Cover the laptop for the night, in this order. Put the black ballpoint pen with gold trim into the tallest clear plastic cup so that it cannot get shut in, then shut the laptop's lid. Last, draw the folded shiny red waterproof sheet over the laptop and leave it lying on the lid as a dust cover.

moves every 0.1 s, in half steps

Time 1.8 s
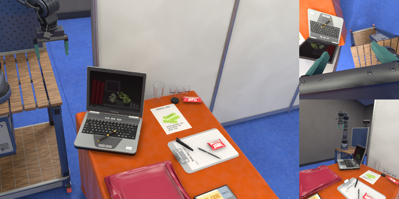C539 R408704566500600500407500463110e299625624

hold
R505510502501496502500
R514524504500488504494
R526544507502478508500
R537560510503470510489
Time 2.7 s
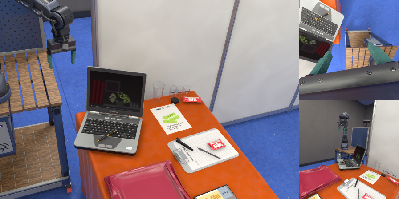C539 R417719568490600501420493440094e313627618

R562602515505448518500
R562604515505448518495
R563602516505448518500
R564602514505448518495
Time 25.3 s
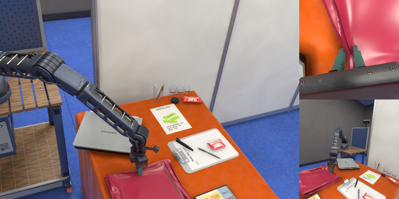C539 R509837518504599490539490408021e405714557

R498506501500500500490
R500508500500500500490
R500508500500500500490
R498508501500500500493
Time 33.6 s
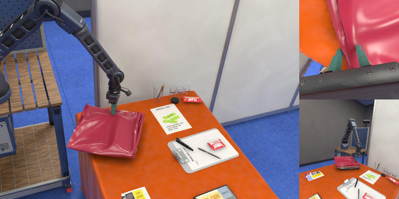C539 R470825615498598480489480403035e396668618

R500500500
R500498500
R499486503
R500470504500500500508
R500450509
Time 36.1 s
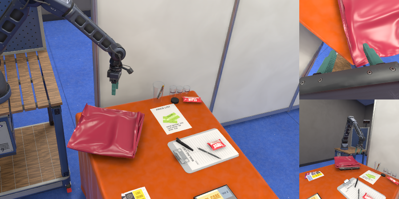C539 R471793622498598480490480403070e379653619

done
